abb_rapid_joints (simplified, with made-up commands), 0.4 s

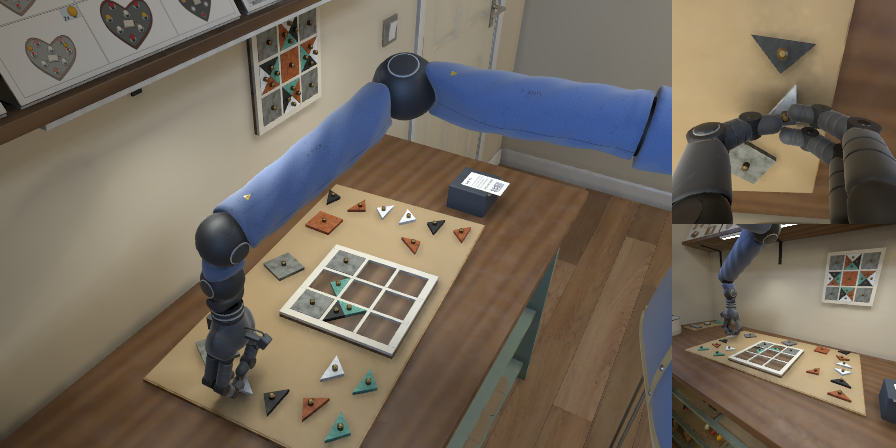R joints 94 8 -115 73 -68 10 78, 875 39 37, 0 -1 -100, 21 98 0, 0, tips 0 -13 158, 15 13 161, -15 5 157. Torso joints 773. Base. Camera 444 764 1004, 24 -77 -58, -96 -29 -1
MoveAbsJ [94.1,8.3,-115.2,73.0,-67.6,10.3,78.1], v10, fine, tool0;
g_MoveTo 0.0;
Set_thumb [0.0,-13.3,157.6];
Set_index [15.2,13.4,160.5];
Set_middle [-15.2,5.2,156.8];
Set_torso [773.0];
Set_base [0.0,0.0,0.0];

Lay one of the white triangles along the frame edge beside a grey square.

MoveAbsJ [97.3,16.2,-116.2,83.7,-66.0,8.9,73.6], v200, fine, tool0;
Set_thumb [0.0,-12.3,157.6];
Set_index [15.2,7.2,157.6];
Set_middle [-15.2,7.1,158.8];
Set_torso [774.9];
